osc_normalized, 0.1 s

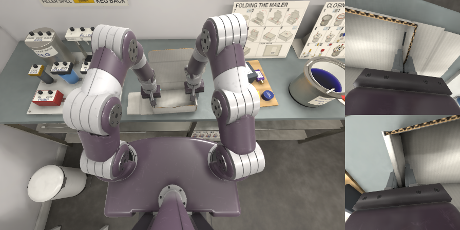R 430 -125 32, 0 -15 -99, -6 99 -15, 18. L 412 107 16, 1 -2 -100, -6 100 -2, 7. Base. Head 0 66. Camera 2 0 745, 40 0 -91, 0 -100 0

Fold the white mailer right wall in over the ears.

[0.001, 0.001, 0.010, 0.000, 0.000, 0.000, 0.70, 0.000, 0.000, 0.000, 0.000, 0.000, 0.000, 1.00, 0.000, 0.000, 0.000, 0.000, 0.000]
